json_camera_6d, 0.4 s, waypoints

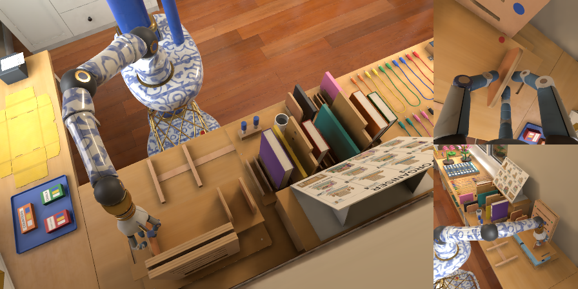R -223 294 923, 21 69 69, -91 39 -12, 25, tips 0 -23 145, 17 10 145, -17 10 145. Base. Camera 1129, -9 -42 -90
{"arm": {"position": [-0.223, 0.294, 0.923], "rotation": [0.350, 0.606, -0.715, -0.913, 0.391, -0.116], "gripper": 0.025, "thumb": [0.000, -0.023, 0.145], "index": [0.017, 0.010, 0.145], "middle": [-0.017, 0.010, 0.145]}, "base": [0.000, 0.000, 0.000]}

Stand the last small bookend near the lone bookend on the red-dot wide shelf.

{"arm": {"position": [-0.226, 0.289, 0.916], "rotation": [0.350, 0.606, -0.715, -0.913, 0.391, -0.116], "gripper": 0.030, "thumb": [0.000, -0.022, 0.147], "index": [0.020, 0.012, 0.147], "middle": [-0.020, 0.011, 0.146]}, "base": [0.000, 0.000, 0.000]}
